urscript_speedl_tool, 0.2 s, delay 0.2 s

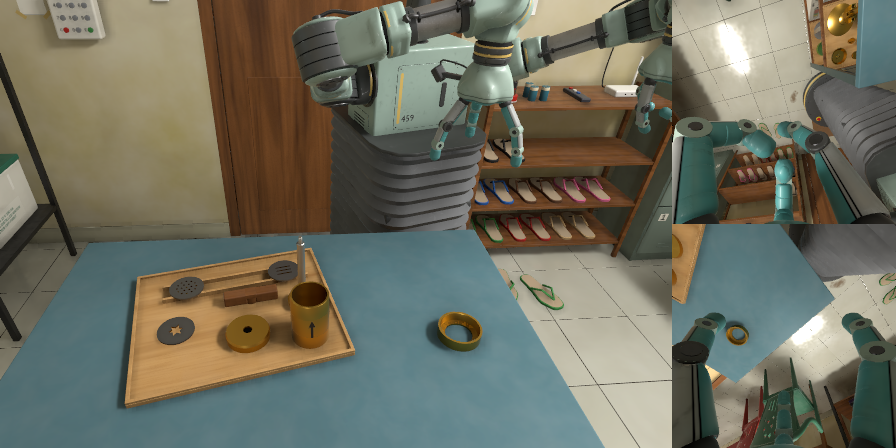R 254 328 753, 0 100 0, 94 0 35, 141, tips 0 -78 147, 68 39 147, -68 39 147. L 602 310 823, 0 100 0, -94 0 -35, 9, tips 0 0 147, 16 -9 108, -16 -9 108. Base. Camera 1402, 1 55 83, 100 -1 0

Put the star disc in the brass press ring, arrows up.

speedl(in_tool([-0.001, -0.261, 0.038, 0.00, 0.00, -0.34]), a=5) # right
rq_move(60) # right
set_thumb([0.000, 0.023, 0.000]) # right
set_index([-0.035, -0.021, 0.000]) # right
set_middle([0.035, -0.020, 0.000]) # right
speedl(in_tool([0.050, 0.208, 0.154, -0.62, 0.06, -0.18]), a=5) # left
rq_move(239) # left
set_thumb([0.000, 0.000, 0.000]) # left
set_index([0.000, 0.000, 0.000]) # left
set_middle([0.000, 0.000, 0.000]) # left
set_base([0.000, 0.000, 0.00])
